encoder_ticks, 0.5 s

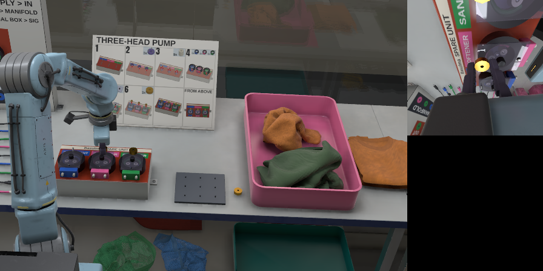R joints -17 24 -34 113 3 57 39, 496 -71 119, 0 0 -100, -99 -16 0, 24. Torso joints 471. Camera -809 -322 1177, 79 -3 -61, 1 -100 5
1850,2324,1658,3330,2083,2692,2491,24,471

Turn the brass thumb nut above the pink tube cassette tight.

1726,2381,1454,3334,2197,2740,3064,0,471
